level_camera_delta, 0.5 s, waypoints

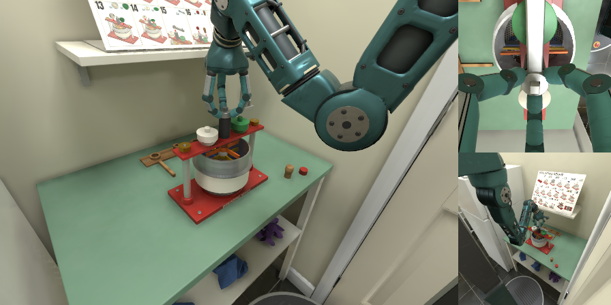R 2 193 493, 3 100 1, 22 1 -98, 22, tips 0 -19 151, 17 10 152, -17 10 151. Base. Camera 1237, 3 53 84, 100 -6 0

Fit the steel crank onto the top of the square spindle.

R500501500500500500503t500499500i502501500m498501500 B500500500
